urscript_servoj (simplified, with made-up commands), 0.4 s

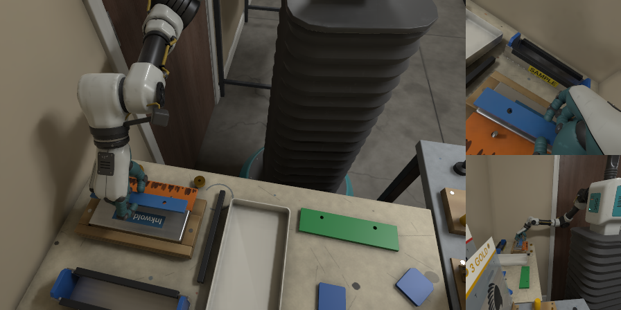R joints 2 45 95 45 -60 15, 454 -458 65, -3 14 -99, 99 -15 -5, 12, tips 16 28 107, 17 65 108, 6 45 63, -10 43 56, -22 42 51. Torso joints 446. Base. Camera 709 -241 610, -57 -5 -82, -6 100 -2
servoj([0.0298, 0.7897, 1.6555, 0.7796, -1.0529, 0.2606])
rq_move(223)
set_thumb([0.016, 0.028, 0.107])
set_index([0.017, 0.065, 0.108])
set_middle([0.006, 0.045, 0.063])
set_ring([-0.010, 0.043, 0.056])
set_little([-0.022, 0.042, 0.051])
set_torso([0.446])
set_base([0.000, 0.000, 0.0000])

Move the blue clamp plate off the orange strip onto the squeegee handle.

servoj([0.2524, 0.6583, 1.4546, 0.7026, -1.1772, 0.1294])
rq_move(255)
set_thumb([0.017, 0.035, 0.103])
set_index([0.019, 0.058, 0.105])
set_ring([-0.010, 0.042, 0.057])
set_base([0.000, 0.000, 0.0001])
